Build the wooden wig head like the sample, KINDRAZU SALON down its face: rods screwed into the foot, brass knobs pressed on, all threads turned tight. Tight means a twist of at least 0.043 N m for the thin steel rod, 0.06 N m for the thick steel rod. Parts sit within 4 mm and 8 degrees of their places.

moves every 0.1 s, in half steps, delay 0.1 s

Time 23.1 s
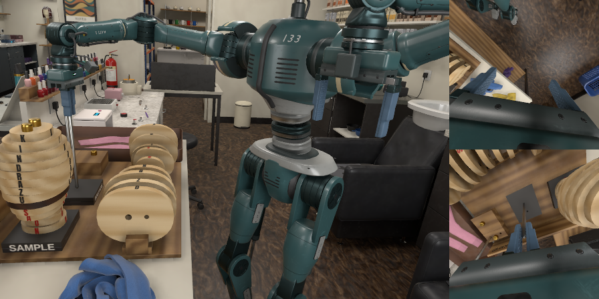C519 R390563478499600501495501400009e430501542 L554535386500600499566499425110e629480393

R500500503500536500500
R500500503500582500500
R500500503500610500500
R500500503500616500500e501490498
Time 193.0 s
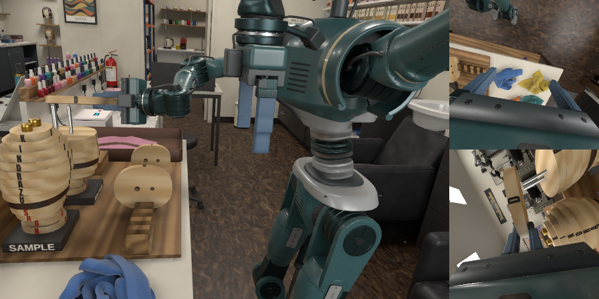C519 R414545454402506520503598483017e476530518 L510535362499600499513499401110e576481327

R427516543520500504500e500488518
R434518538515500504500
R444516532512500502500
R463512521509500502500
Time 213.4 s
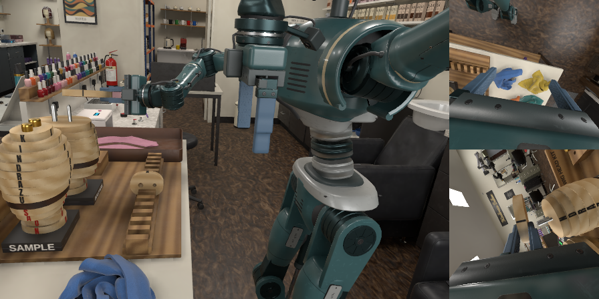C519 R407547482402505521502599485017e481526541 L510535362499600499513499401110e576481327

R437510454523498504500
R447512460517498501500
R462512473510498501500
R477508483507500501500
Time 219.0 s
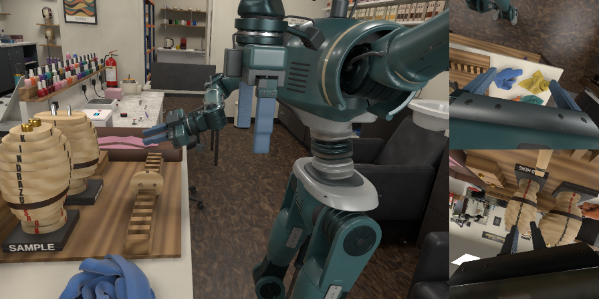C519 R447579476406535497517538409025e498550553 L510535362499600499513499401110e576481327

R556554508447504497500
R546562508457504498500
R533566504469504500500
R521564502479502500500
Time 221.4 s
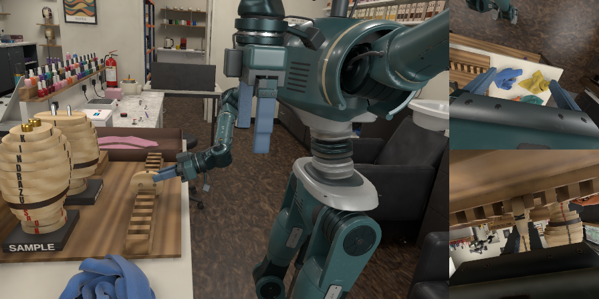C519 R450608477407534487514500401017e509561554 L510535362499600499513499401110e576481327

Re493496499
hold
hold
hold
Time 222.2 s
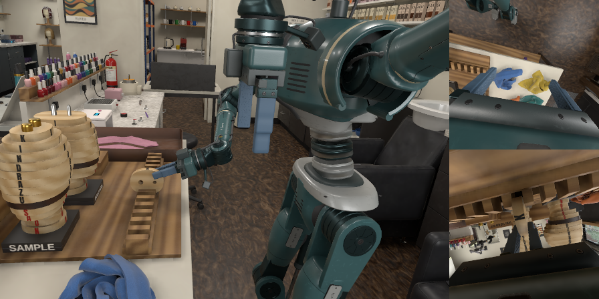C519 R450601477407534487514500401017e508559555 L510535362499600499513499401110e576481327

R493406499504500501500e481466513
R486400498513500503500e472462505
R470404495527500505500e461464490
R455412494540500505500e453466476
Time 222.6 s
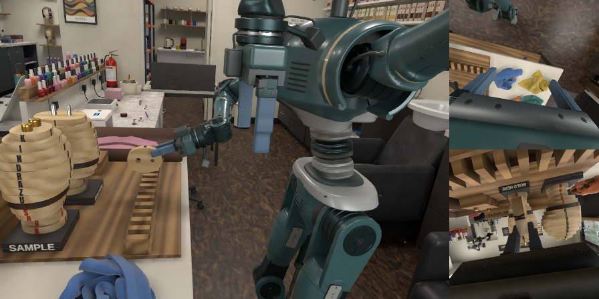C519 R447583477406534490514511402017e502552556 L510535362499600499513499401110e576481327

R444422492552500507500e446466465
R434428491559500508500e442462457
R430430490563500509500e444456452
R430428490564502507500e446452452
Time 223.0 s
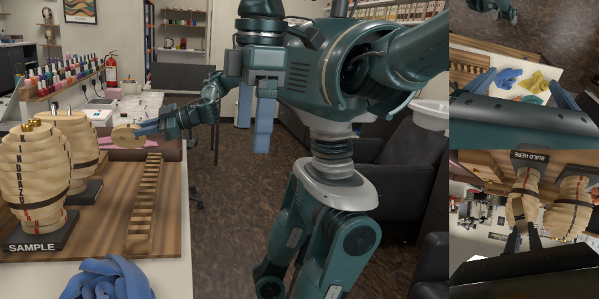C519 R434568475405530503512549414017e491544548 L510535362499600499513499401110e576481327

R431426492564502507500e452448454
R431426492564500507500e458446457
R431428489563498509500e464442462
R431428489563500509500
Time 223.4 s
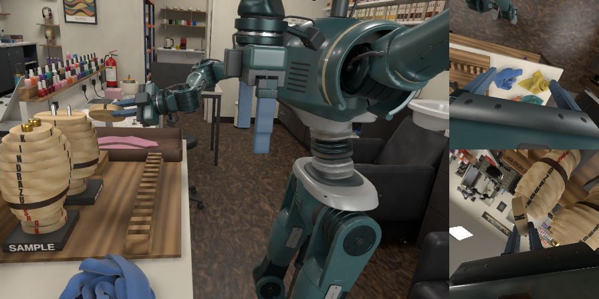C519 R419552473403519515507583445017e482532539 L510535362499600499513499401110e576481327

R430440490559500508500
R428456492554500507500
R424480494546500505500
R426504495536500504500
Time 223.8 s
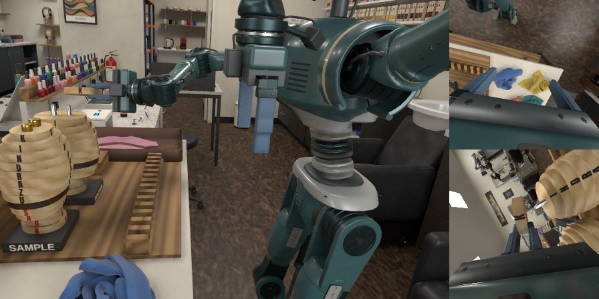C519 R403543471402506521502598482017e477524530 L510535362499600499513499401110e576481327

R429522497529498503500e492498467
R439530498521498502500e493500468
R457524501514498502500e495506475
R474516499507500501500
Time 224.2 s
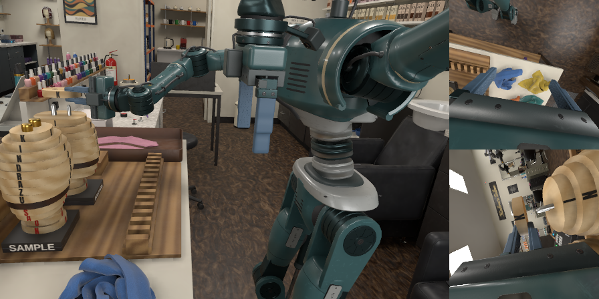C519 R391547470402500521500600499017e476524524 L510535362499600499513499401110e576481327

R490510499
R497506500
hold
hold
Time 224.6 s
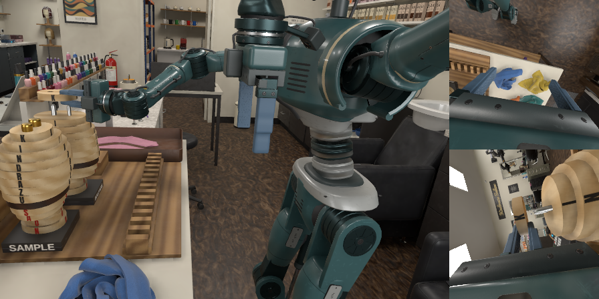C519 R389548470402500521500600500017e476525523 L510535362499600499513499401110e576481327

hold
R502502501
R502504504
R502508504
R500510503
R502512501
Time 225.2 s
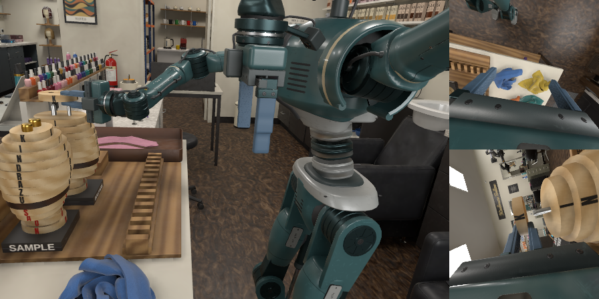C519 R389550471402500521500600500017e476526523 L510535362499600499513499401110e576481327

R500510500
R500510500
R500510500
R500512500
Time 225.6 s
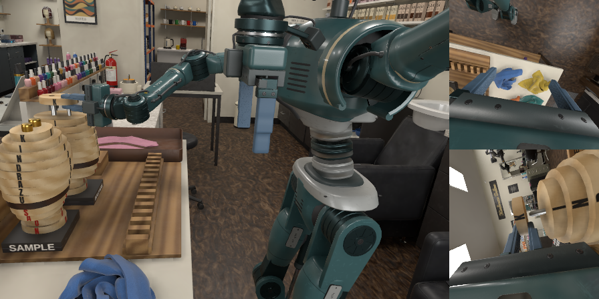C519 R389552471402500521500600500017e476527523 L510535362499600499513499401110e576481327

R500512500
R500512500
R501510498
R501508498
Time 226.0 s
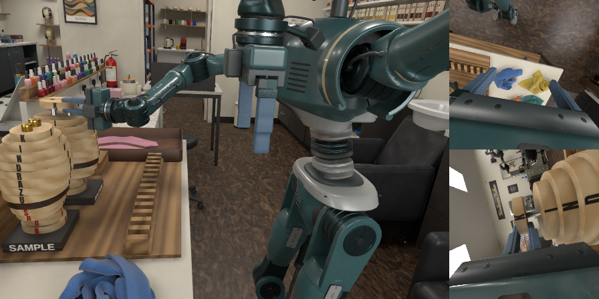C519 R389554471402500521500600500017e476529522 L510535362499600499513499401110e576481327

hold
hold
hold
hold
R500500500500500500510
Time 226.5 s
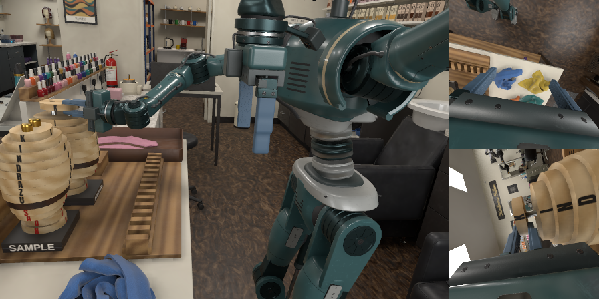C519 R390555471402500521500600500017e476529522 L510535362499600499513499401110e576481327

R500498500500500500509
R500496500
hold
R500498500500500497500
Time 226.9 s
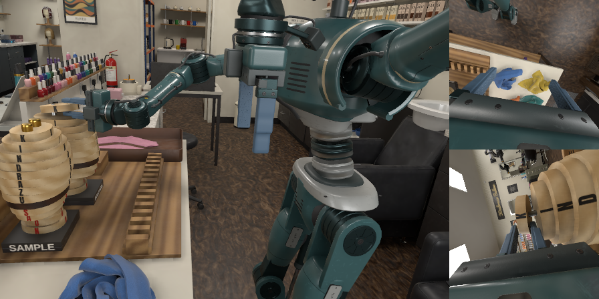C519 R390555471402500521500600500026e476529522 L510535362499600499513499401110e576481327

R504500498499500489500
R510502498497500482500
R513502498494500479500
R513502498496500481500
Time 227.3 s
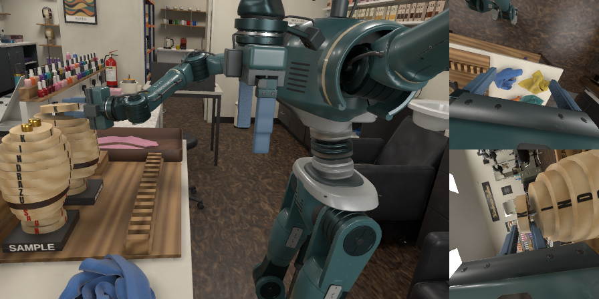C519 R391555471403512521511599497026e476527524 L510535362499600499513499401110e576481327

R518502497498500487500
R525500495e501492508
R526500494e500494506
R519500496
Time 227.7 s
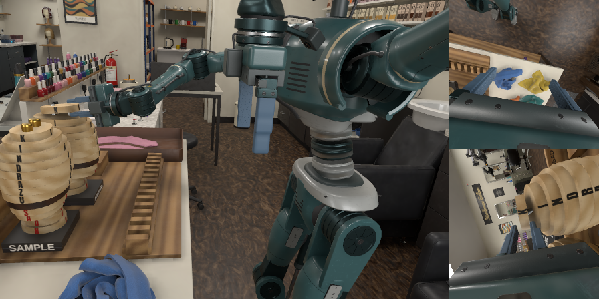C519 R396555470404517521517598496026e476526526 L510535362499600499513499401110e576481327

R510500498
R504500501
hold
R500500500
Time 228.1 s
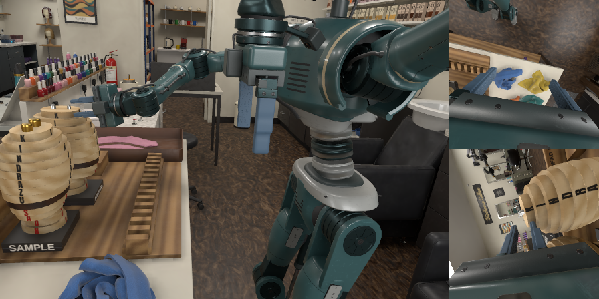C519 R397555470404517521517599496026e476526526 L510535362499600499513499401110e576481327

R501500498
R515498497
R534494500498502499516
R557490517493508496500
R571490537485516496500
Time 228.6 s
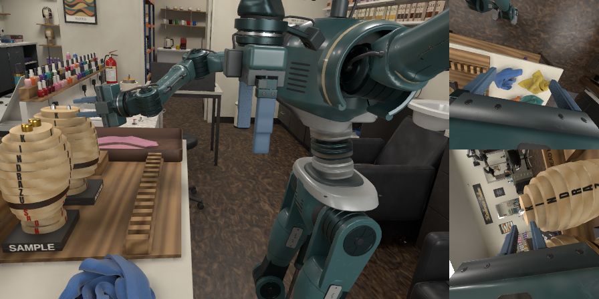C519 R402555470404518522517598495034e477526528 L510535362499600499513499401110e576481327

R566498571477526493500e516502553
R552508602469534490500e522504563
R542514627463540487500e532506577
R541516640459544486500e541504585
